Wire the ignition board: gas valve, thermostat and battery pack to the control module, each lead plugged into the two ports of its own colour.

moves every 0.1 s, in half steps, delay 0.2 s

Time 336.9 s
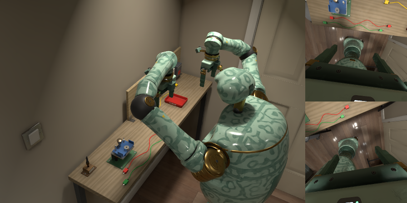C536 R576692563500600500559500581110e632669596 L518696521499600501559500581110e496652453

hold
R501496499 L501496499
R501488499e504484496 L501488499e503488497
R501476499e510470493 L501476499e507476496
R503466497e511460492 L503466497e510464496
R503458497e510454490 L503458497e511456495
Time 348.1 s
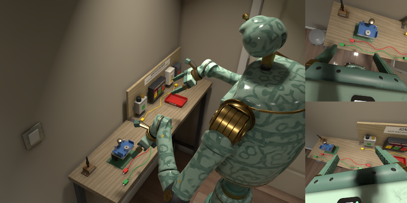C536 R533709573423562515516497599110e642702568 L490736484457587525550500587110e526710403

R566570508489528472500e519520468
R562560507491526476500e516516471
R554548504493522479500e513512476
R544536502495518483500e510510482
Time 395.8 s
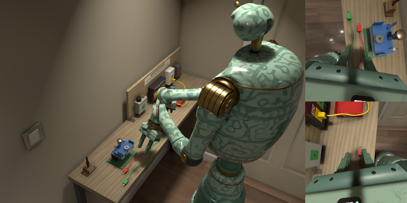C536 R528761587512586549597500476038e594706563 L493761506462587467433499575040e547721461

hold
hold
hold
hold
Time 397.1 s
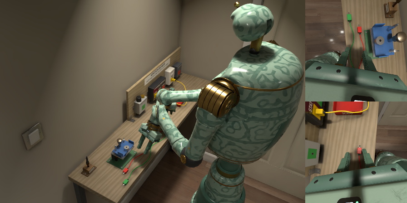C536 R528764587512587549597500476038e594706561 L492761505462587467433500575040e547721459

R509556505
R504544501499498501500
R500528500
R500514500
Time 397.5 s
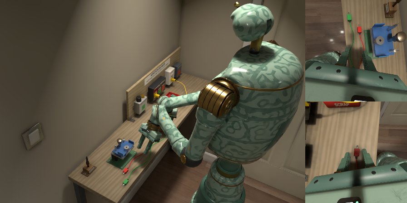C536 R530776588512586549597500476038e593706562 L492761505462587467433500575040e547721459

R500504500500500500500
hold
hold
R501500499500500500462
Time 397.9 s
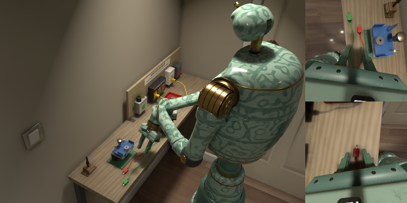C536 R530779588512586549597500476038e591705561 L492761505462587467433500575040e547721459

R501500499
hold
hold
R500498500
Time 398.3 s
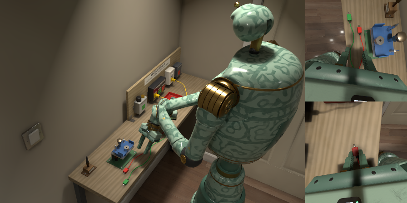C536 R530779588512586549597500476017e591705561 L492761505462587467433500575040e547721459

R500488500
R500474500
R501462499
R501450501e519510512
R509440514500502500500e522510514
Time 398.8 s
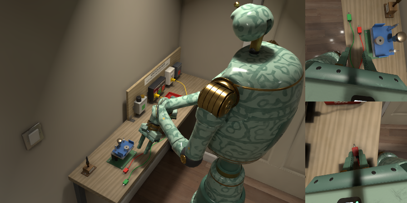C536 R530777588512587549597500477017e593706561 L492761505462587467433500575040e547721459

R517436529500504500500e525512514
R526448542501506499500e527510518
R534464555501508499500
R535480560501508499500
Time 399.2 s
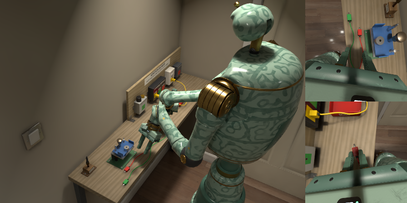C536 R532764591512587548597501475017e598708564 L492761505462587467433500575040e547720459

R536492559501508499500 L502500504
R536496559500508500500 L506506524
R534498558500508500500e523498534 L511514548e510496546
R534500558500508500500e523496534 L517520574
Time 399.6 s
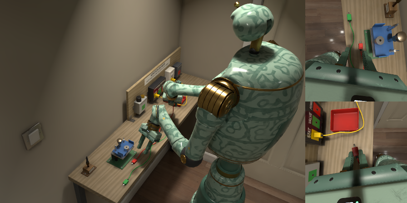C536 R539759603515586548595500470017e604710570 L492762506462587467433500575040e547721459

R534500558500508500500e523496531 L520524585
R530500548500506500500e518496524 L514522574500500500500
R522498536500504500500e512496519 L507516552
R512498519 L504508525
